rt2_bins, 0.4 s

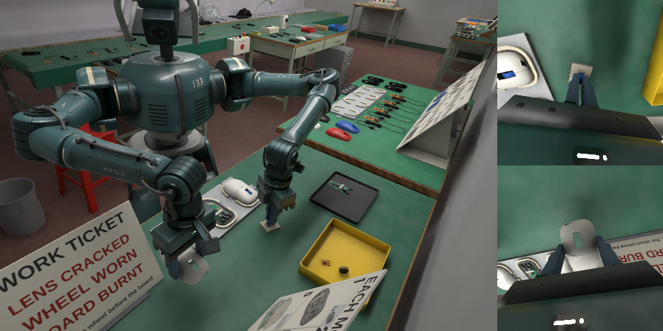R 566 -122 104, -2 -1 -100, 41 -91 0, 58. L 474 139 34, 0 0 -100, 100 3 0, 6. Base. Camera 931 -212 601, -71 41 -57, 46 89 7

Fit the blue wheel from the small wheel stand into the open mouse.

0 128 128 128 128 128 128 158 124 122 168 128 127 122 247 128 128 128
